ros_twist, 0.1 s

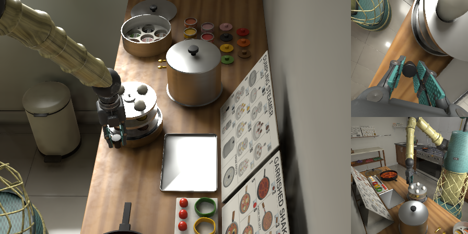R 664 -331 113, 0 0 -100, 100 -2 0, 31. Camera 621 -1546 1348, 14 70 -70, 97 -24 -5

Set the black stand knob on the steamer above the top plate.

twist: {linear: {x: 0.058, y: 0.131, z: 0.176}, angular: {x: 0.05, y: 0.02, z: 0.38}}
gripper: {position: 0.000}
